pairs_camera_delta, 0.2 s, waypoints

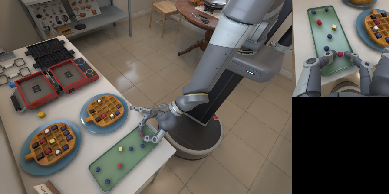R -8 159 643, -68 61 41, -37 -77 53, 22, tips 0 -23 176, 30 124 157, 0 22 179, -30 124 157. Camera 635, 5 -61 -79

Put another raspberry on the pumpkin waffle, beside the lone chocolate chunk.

position x=+0 y=+1 z=+1 grip=+1 thumb thumb_x=+0 thumb_y=+0 thumb_z=+0 index index_x=+0 index_y=+0 index_z=+0 middle middle_x=+0 middle_y=+0 middle_z=+0 ring ring_x=+0 ring_y=+0 ring_z=+0
